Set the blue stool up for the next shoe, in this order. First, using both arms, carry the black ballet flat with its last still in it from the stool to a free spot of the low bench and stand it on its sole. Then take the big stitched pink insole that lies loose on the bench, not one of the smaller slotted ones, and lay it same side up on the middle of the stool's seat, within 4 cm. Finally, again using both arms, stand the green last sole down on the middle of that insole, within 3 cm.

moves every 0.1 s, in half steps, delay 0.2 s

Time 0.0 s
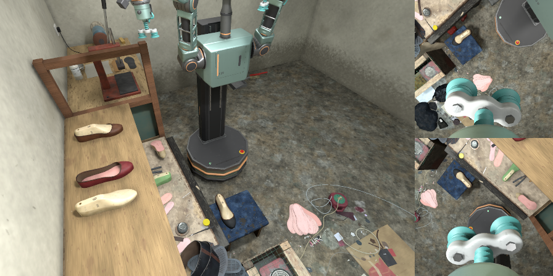C545 R445578462506599490402508515040e476563529 L556569510487599496546509588040e590564578

hold
R500502500 L500502500
R500506500e500506500 L500506500e500506500
R499512502e500514500 L502512501e500514500
R500520500e500522500 L502520501e500522500
R500528500e500528500 L500526500e500528500
R500534500e501536498 L500534500e498536499
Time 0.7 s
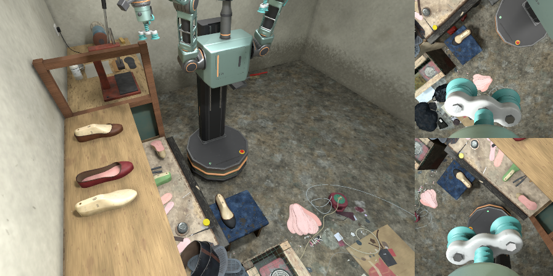C545 R445580462507599490402508515040e476564529 L556571510487599496546509588040e590565578

R500538500e501542498 L500540500e500542497
R500544500e500544500 L500546500e502544501
R502550501e499542504 L500550500e502542504
R502554501e499542504 L502554501e502542507
R500550500e499544502 L499550502e502542504
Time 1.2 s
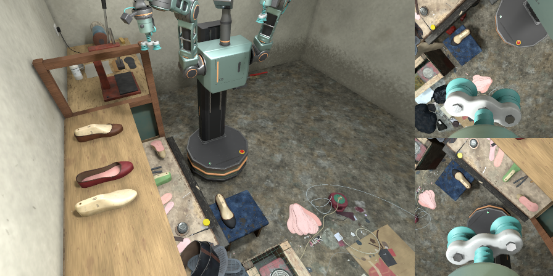C545 R445590462507599490402508515040e476573529 L556582510487599496547509588040e590574578

R500544500e500542500 L500542500e500542500
R500540500e500542500 L500540500e498542499
R500542500e500544500 L500542500e500544500
R502542501e500544500 L499542502e500544500
R502544501e500544500 L500544500e500544500
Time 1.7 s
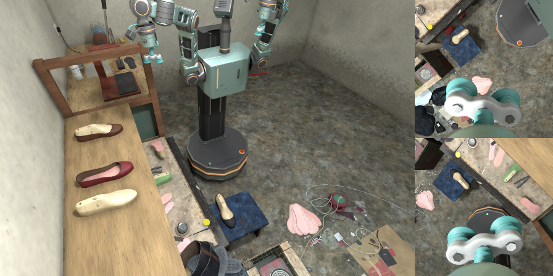C545 R445602462507599490402508515040e476585530 L556594510487599497546509588040e590585579

R500540500e500544500 L500542500e500544500
R500542500e500544500 L500544500e500544500
R500542500e500544500 L500542500e500544500
R500544500e500544500 L502544501e500544500
R500546500e500544500 L502546501e502544501
